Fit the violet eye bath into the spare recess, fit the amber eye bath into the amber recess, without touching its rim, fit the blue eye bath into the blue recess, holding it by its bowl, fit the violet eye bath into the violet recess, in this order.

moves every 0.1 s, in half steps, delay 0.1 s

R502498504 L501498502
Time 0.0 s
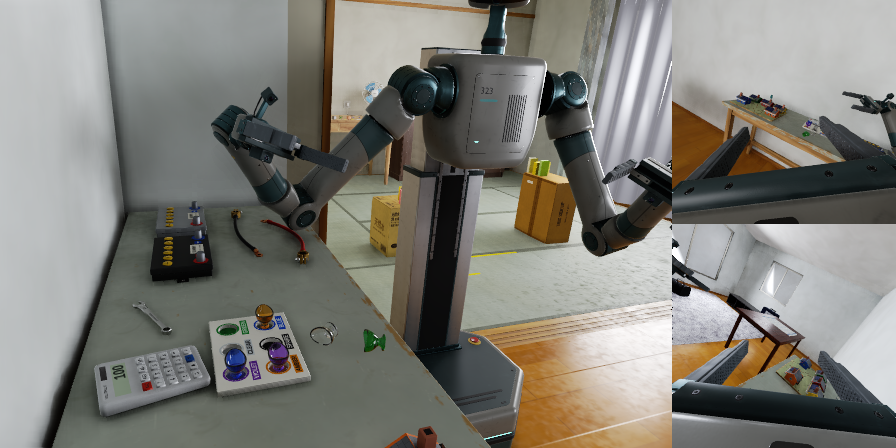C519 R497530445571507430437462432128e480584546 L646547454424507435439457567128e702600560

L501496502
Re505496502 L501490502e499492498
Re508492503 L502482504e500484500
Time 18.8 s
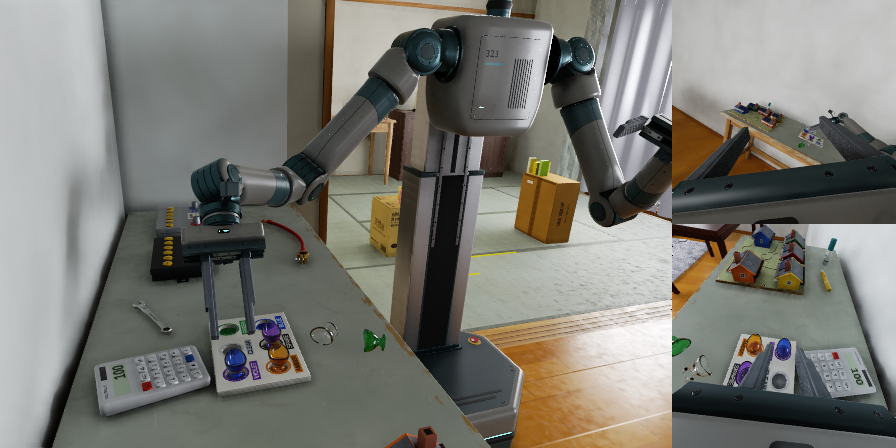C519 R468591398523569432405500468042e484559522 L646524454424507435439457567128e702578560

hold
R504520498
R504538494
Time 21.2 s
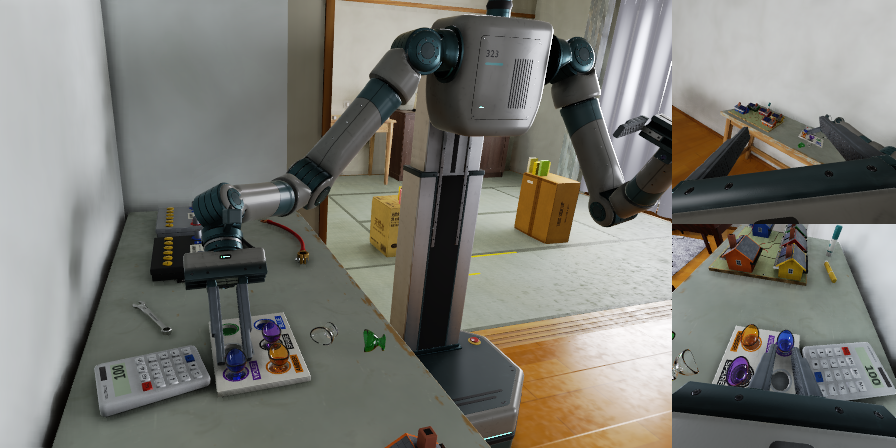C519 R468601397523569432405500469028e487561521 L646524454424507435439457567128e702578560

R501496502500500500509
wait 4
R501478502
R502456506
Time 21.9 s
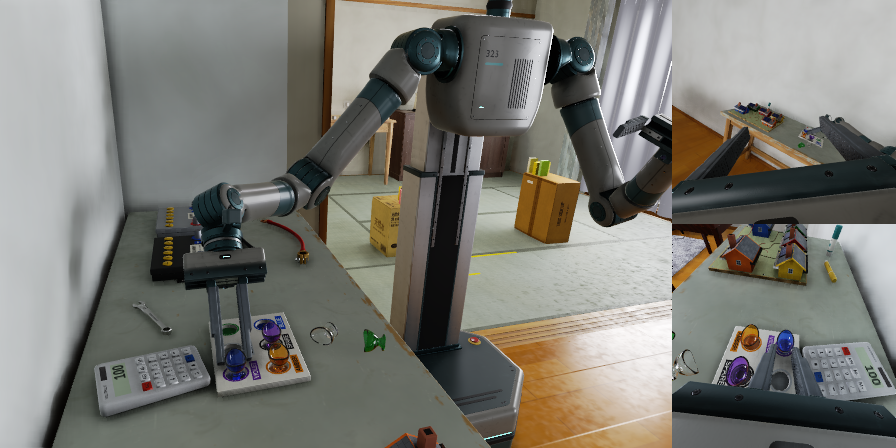C519 R468601397523569432405500469028e487561521 L646524454424507435439457567128e702578560

R504430524
R509418548
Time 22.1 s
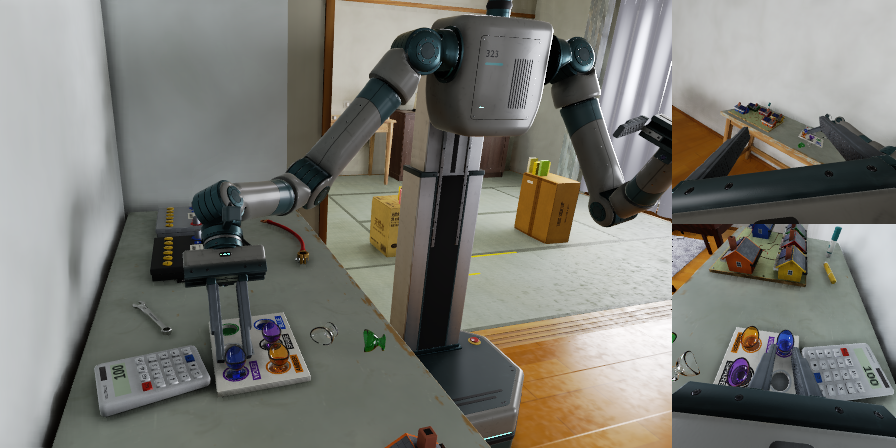C519 R469598397523569431405500469028e486560521 L646524454424507435439457567128e702578560

R515434587
R521460617e487524609
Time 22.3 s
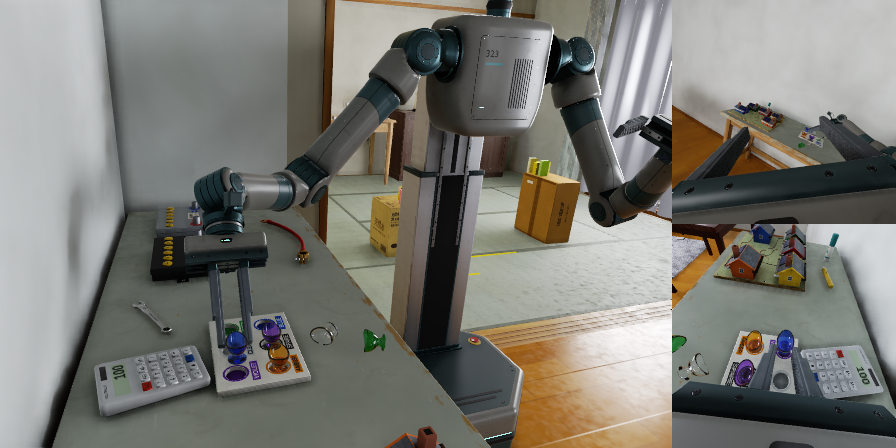C519 R469593399522569431405500469028e485560524 L646524454424507435439457567128e702578560

R524484640
R524496644
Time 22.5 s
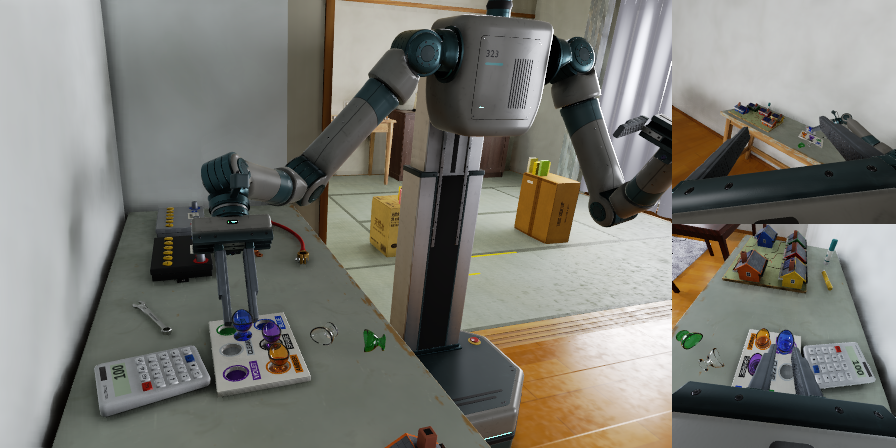C519 R471588410522569431405499469028e484563537 L646524454424507435439457567128e702578560

R522512625
R517528597
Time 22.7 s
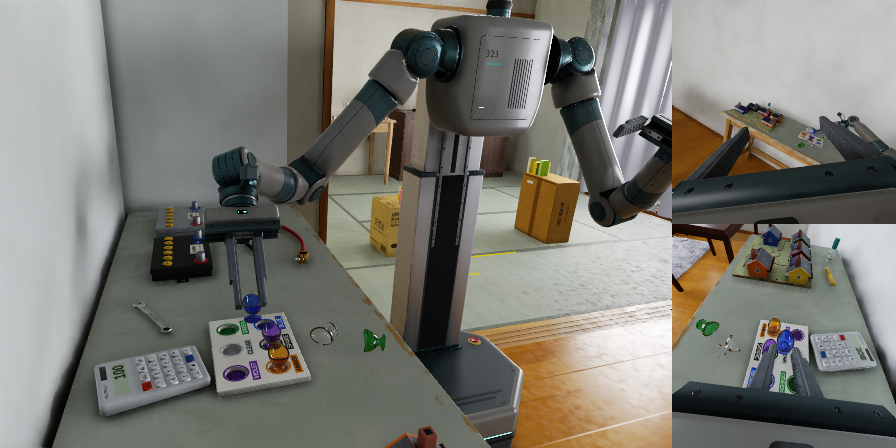C519 R472588421522569431405500469028e485566547 L646524455424507435439457567128e702578560

R510528559
hold
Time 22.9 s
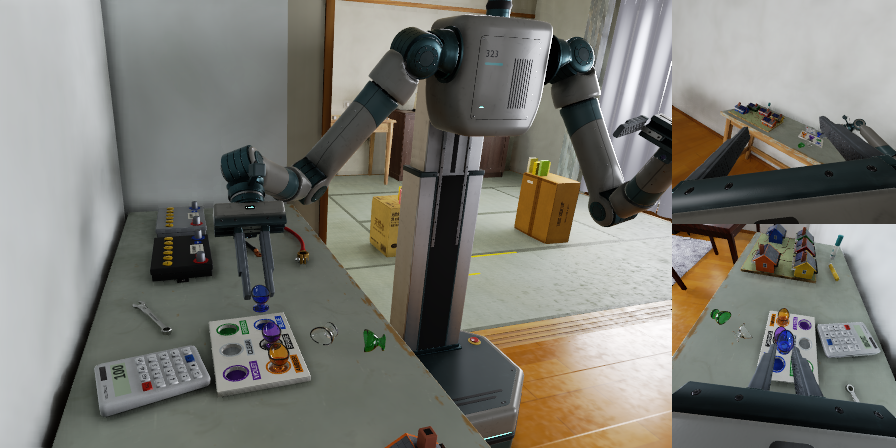C519 R473589428522569431405500469028e486567551 L646524455424507435439457567128e702578560

R502504510
hold
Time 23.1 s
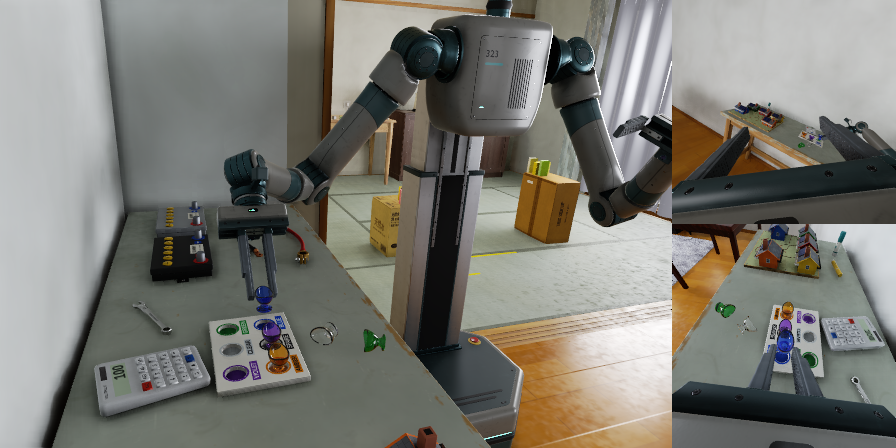C519 R474592431523569431405500469028e487568554 L646524454424507435439457567128e702578559

hold
hold
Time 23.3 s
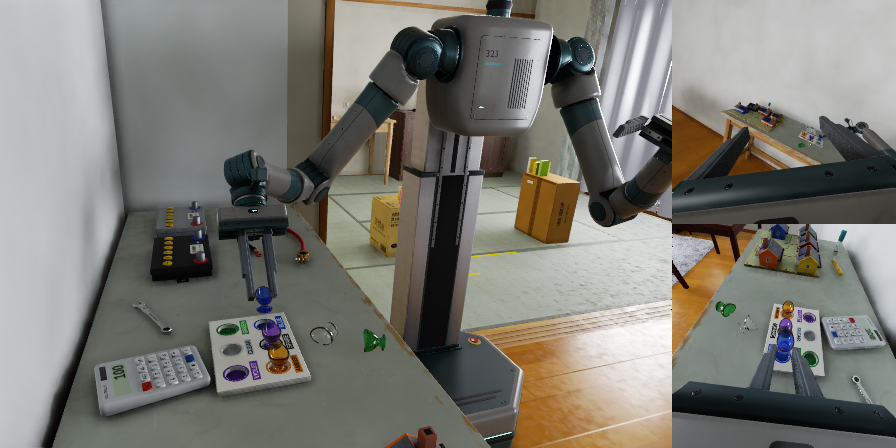C519 R474592431523569432405500469028e487568554 L646524454424507435439457567128e702578559

hold
R501514502
R501530502
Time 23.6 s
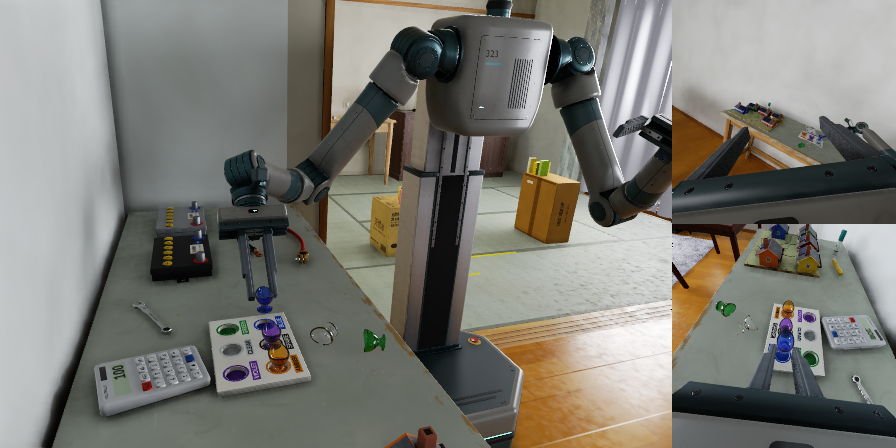C519 R474592431523569432405500469028e487568554 L646524454424507435439457567128e702578559

R502540504
R502538504
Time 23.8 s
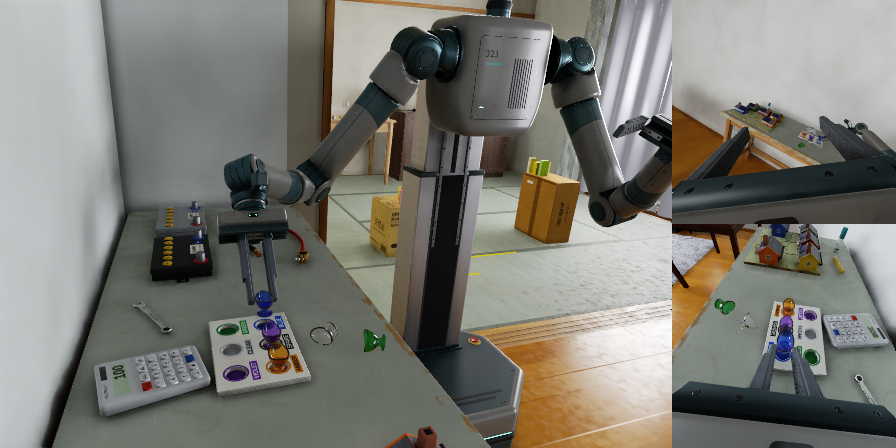C519 R474596431523569432405500468028e488569554 L646524454424507435439457567128e702578559

R501528502
R501520502
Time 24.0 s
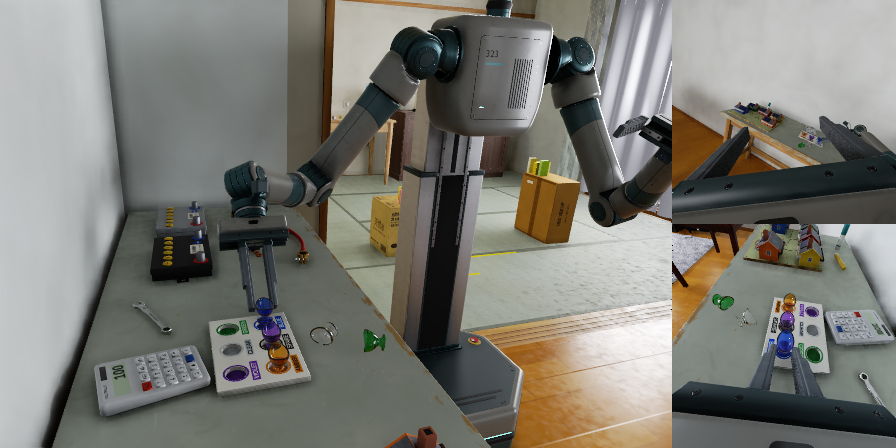C519 R474598431523569432405500468028e489570555 L646524454424507435439457567128e702578559

R501512502
R501508502
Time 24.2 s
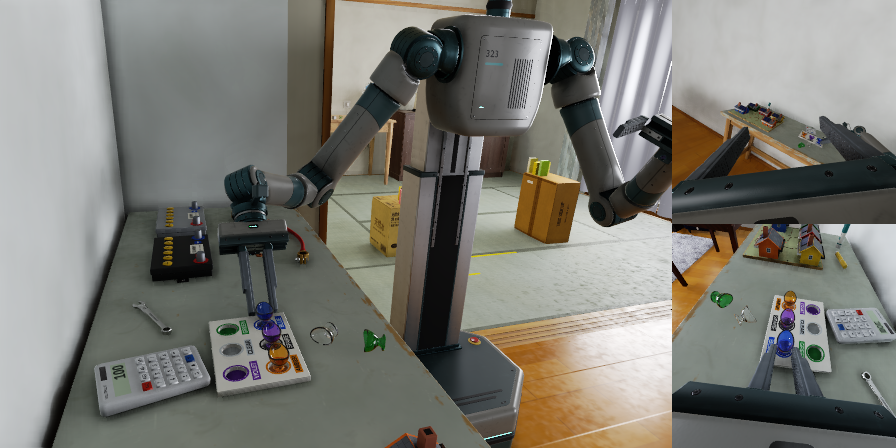C519 R474600431523569432405500468028e490570555 L646524454424507435439457567128e702578559

hold
hold
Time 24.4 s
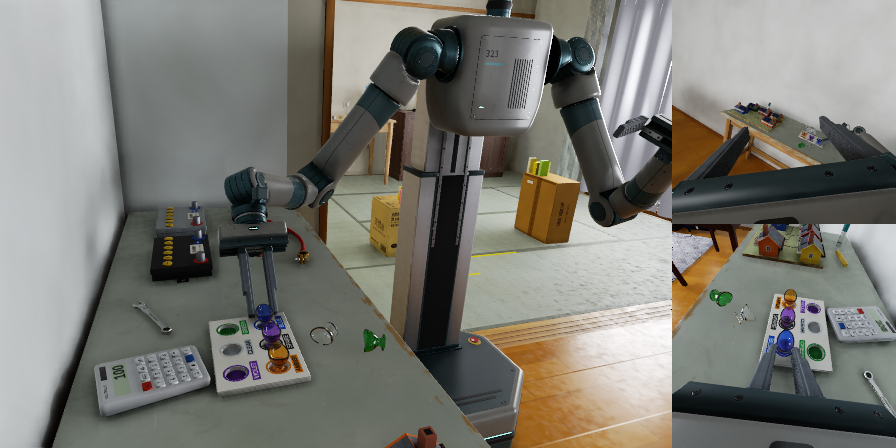C519 R474601431523569432405500469028e490570555 L646524454424507435439457567128e702578559

hold
R501498502500500500514
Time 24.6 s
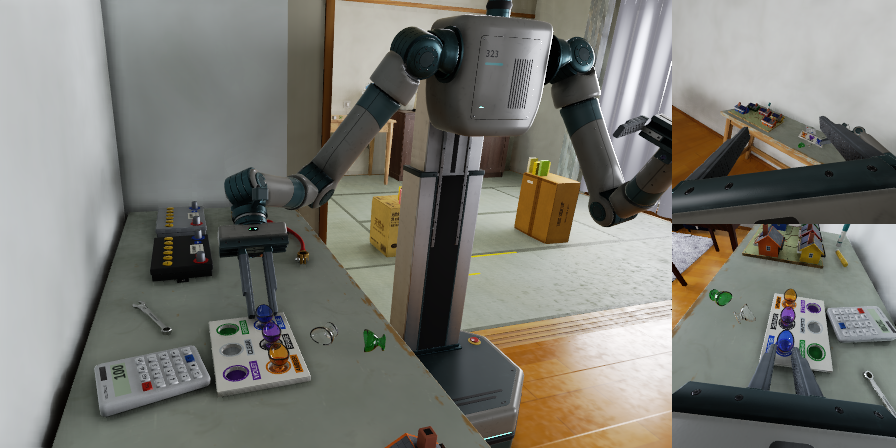C519 R474601431523569431405500469028e490570555 L646524454424507435439457567128e702578559

hold
hold
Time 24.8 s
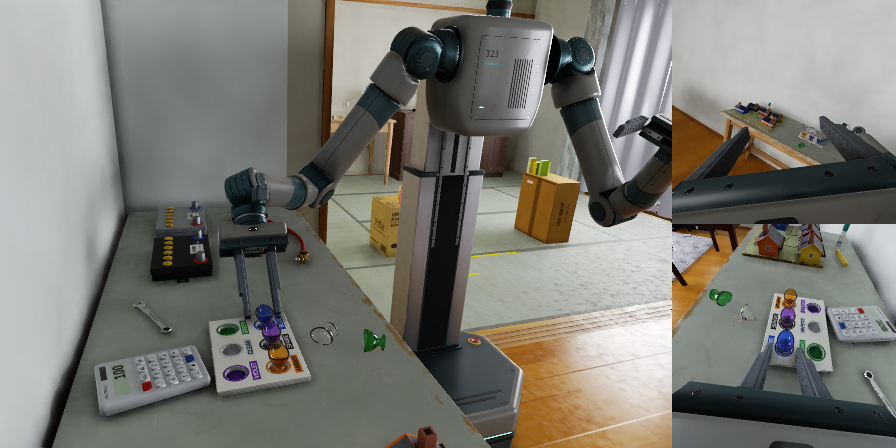C519 R474601431523569432405500469042e490570555 L646524454424507435439457567128e702578559

hold
R503492501498500501500
R503468501496500500500
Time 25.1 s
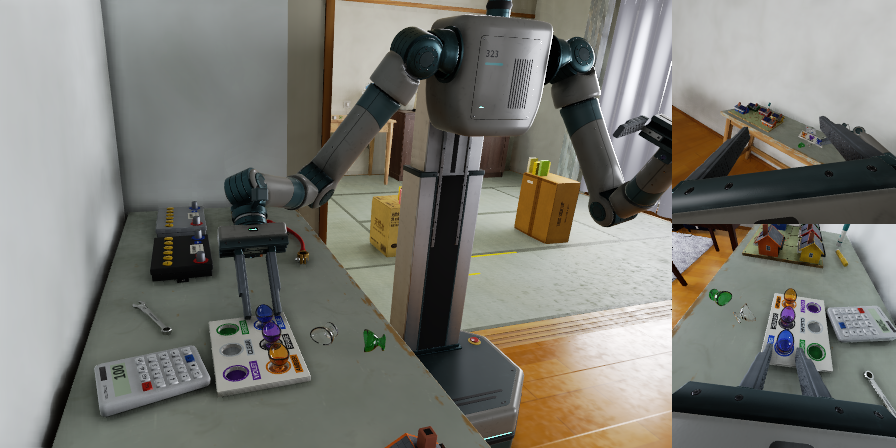C519 R474601431523569432405500469042e490570555 L646524454424507435439457567128e702578559

R505440496490500498500
R512422471482500494500
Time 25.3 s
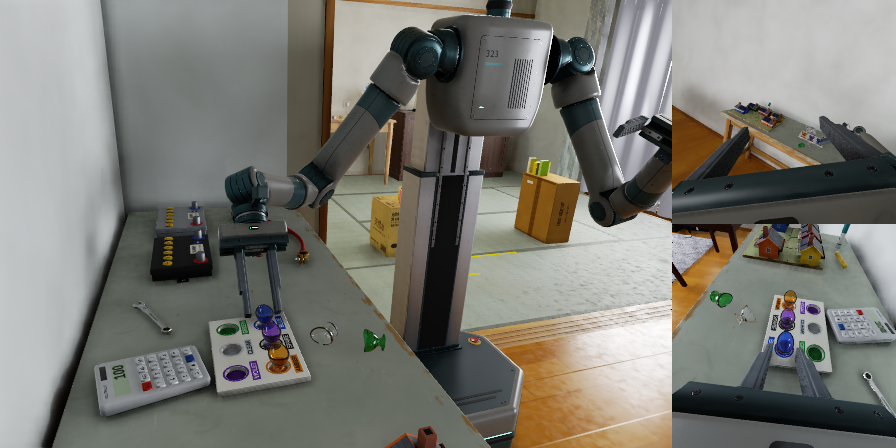C519 R474598431523568430405500469042e490570555 L646524454424507435439457567128e702578559

R521422441478500494500
R528452421480500493500
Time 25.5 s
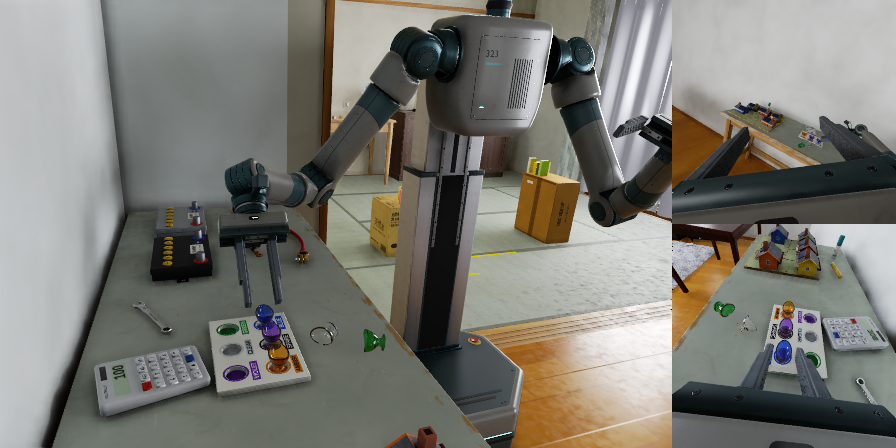C519 R475593429524565428405500469042e490570554 L646524455424507435439457567128e702578559

R530484416482500494500
R521502441
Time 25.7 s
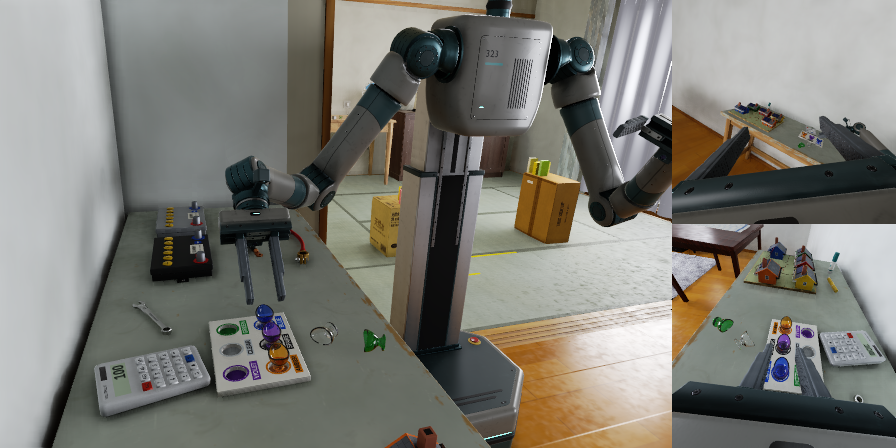C519 R478589420525559424405500468042e492571547 L646524454424507435439457567128e702578559

R513504469
hold
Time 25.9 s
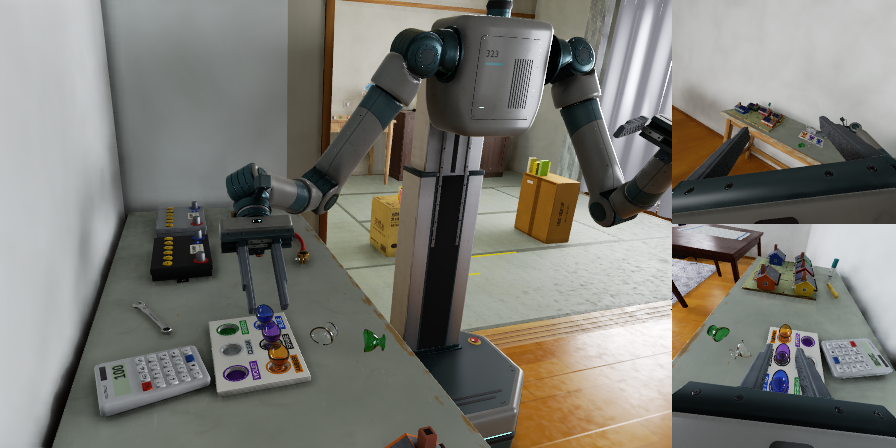C519 R479590416526557422405500468042e493572545 L646524454424507435439457567128e702578559

hold
hold
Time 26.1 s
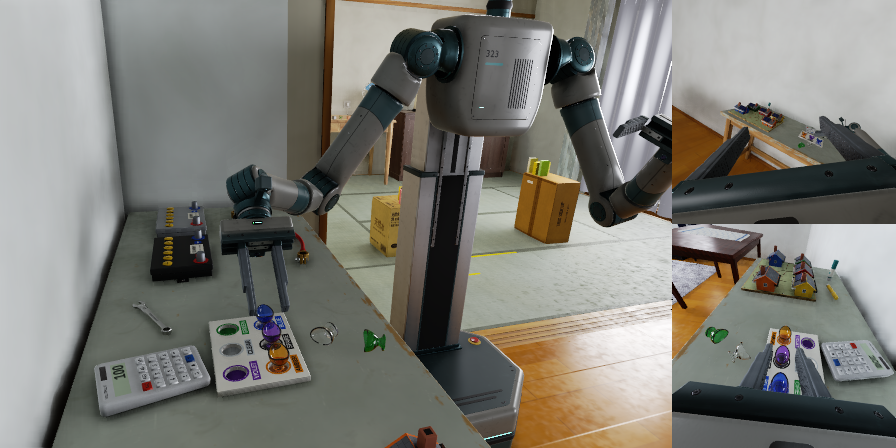C519 R479590416526557422405500469042e494572545 L646524455424507435439457567128e702578559

hold
hold
R503518497
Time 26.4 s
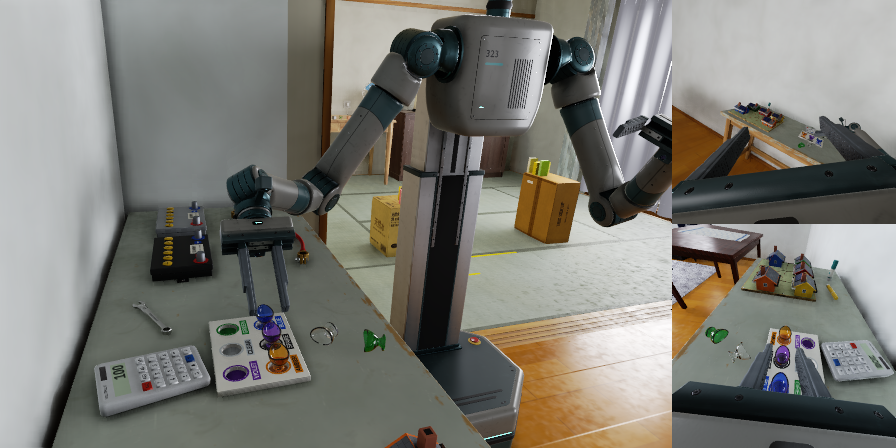C519 R479590416526557422405500469042e494572545 L646524454424507435439457567128e702578559

R504538494
R505554491
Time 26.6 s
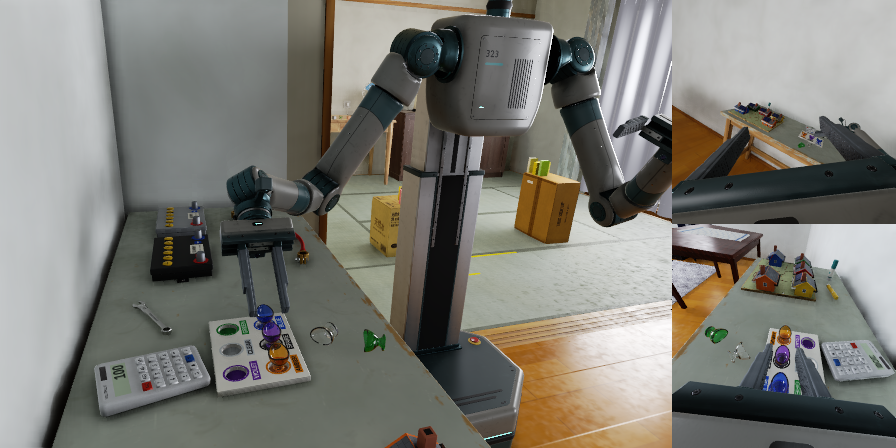C519 R479592415526557422405500469042e494573544 L646524455424507435439457567128e702578559

R505550491e513506495
R504538494
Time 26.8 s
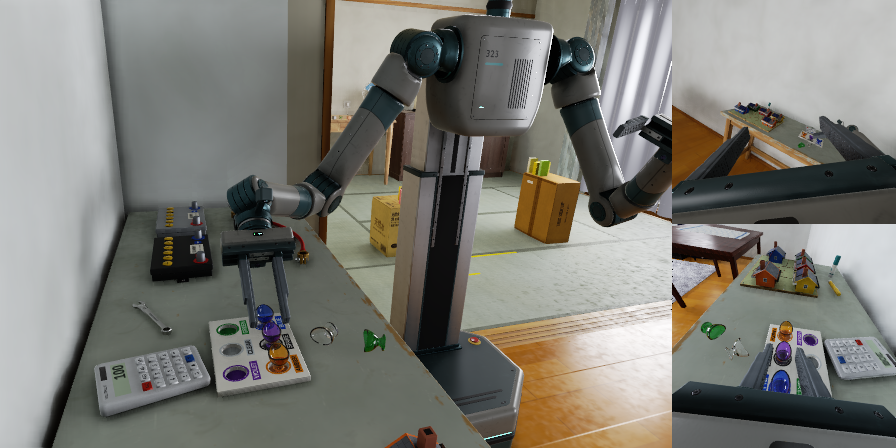C519 R480596415526557422405500468042e495573544 L646524454424507435439457567128e702578559

R502522499
R501510502
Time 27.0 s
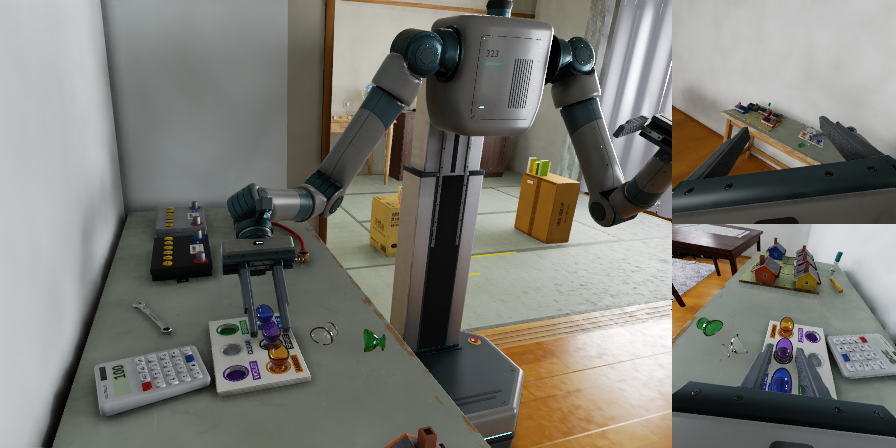C519 R480600414526557422405500469042e496573544 L646524454424507435439457567128e702578560

hold
hold
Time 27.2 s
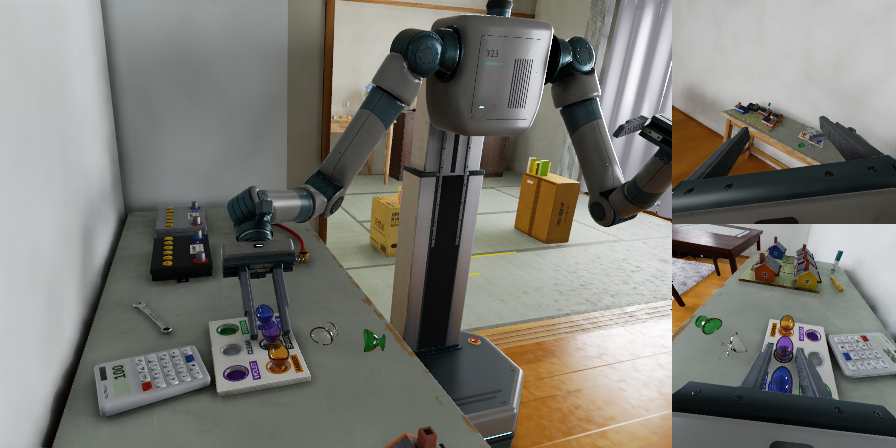C519 R480600414526557422405500469042e496574544 L646524454424507435439457567128e702578560

hold
hold
R501498502499500498497
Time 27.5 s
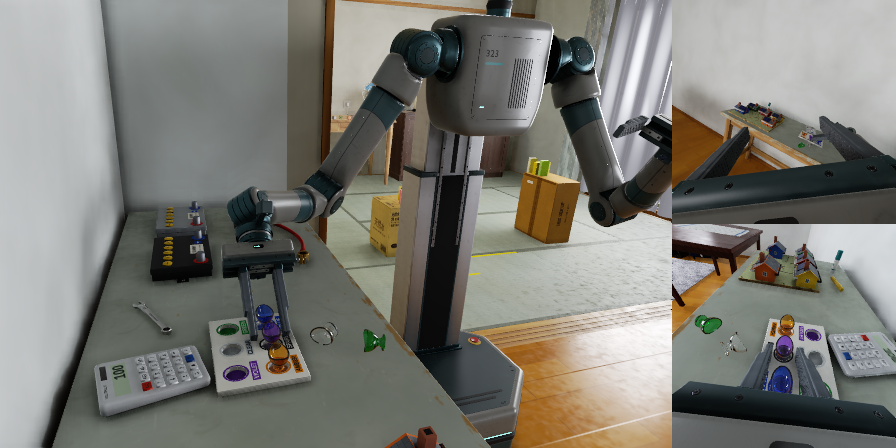C519 R480600414526557422405500469042e496574544 L646524454424507435439457567128e702578560

R501496502499500498496
R501496502498500501497
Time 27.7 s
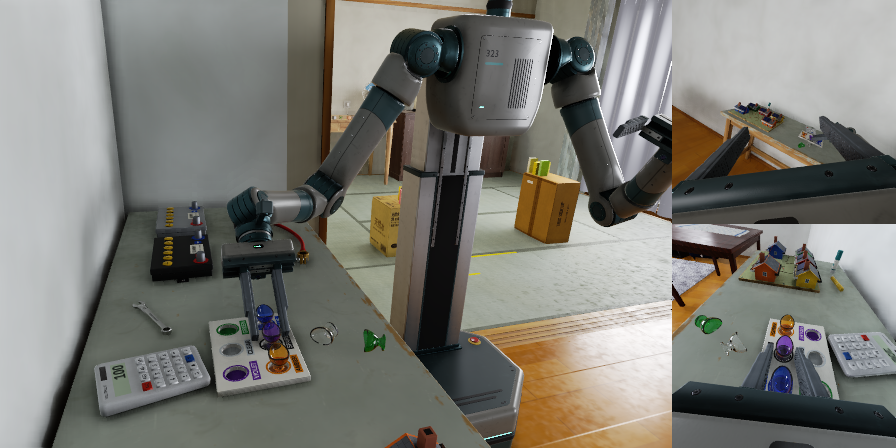C519 R480600414526557422405500469038e496574544 L646524454424507435439457567128e702578560

hold
R502498504500500500497
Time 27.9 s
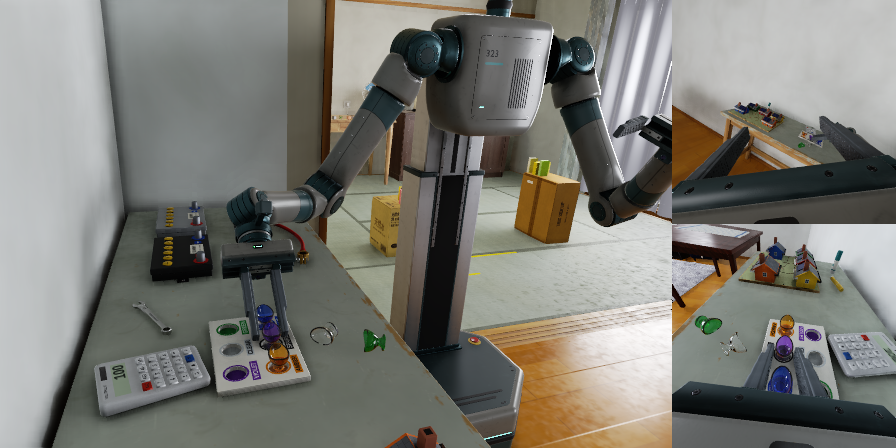C519 R480600414526557422405500469036e497574544 L646524454424507435439457567128e702578560

R502498504500500500500
R501498502500500500497
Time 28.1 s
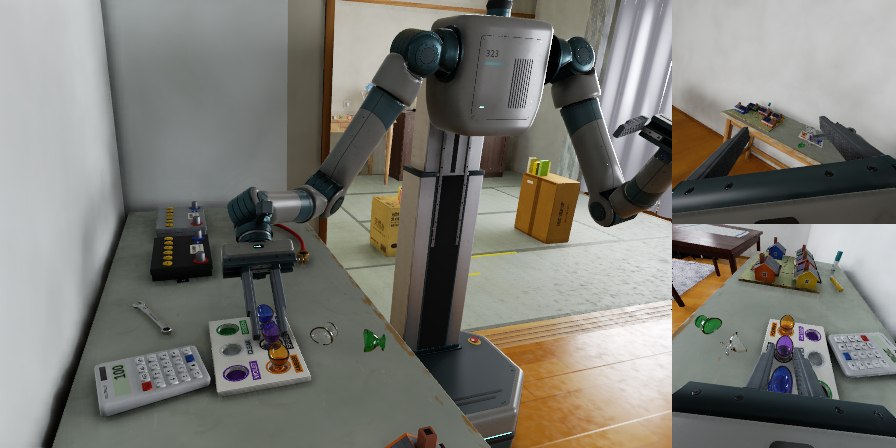C519 R480600414526557422405500469033e497574544 L646524454424507435439457567128e702578560

hold
hold
